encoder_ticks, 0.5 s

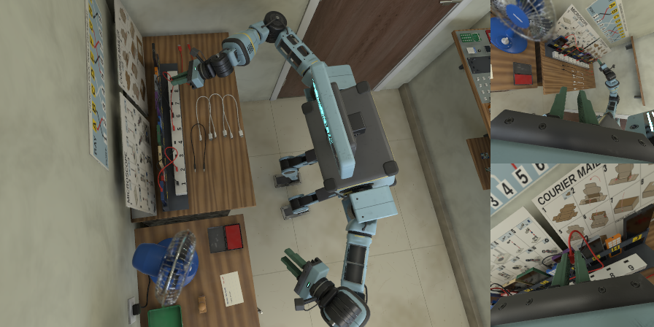R joints 124 69 -85 108 45 -57 -105, 656 -399 229, 88 -9 -46, -23 -94 -25, 11. L joints 108 65 -15 99 121 -98 -140, 430 344 430, 39 -75 -53, -35 -66 67, 22. Torso joints 358. Base. Camera 669 304 1436, -17 -25 -95, -97 22 11
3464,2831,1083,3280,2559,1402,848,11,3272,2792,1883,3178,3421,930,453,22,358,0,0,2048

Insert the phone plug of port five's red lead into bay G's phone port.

3409,2808,1067,3141,2400,1595,723,0,3272,2792,1883,3179,3421,930,454,22,358,0,0,2048
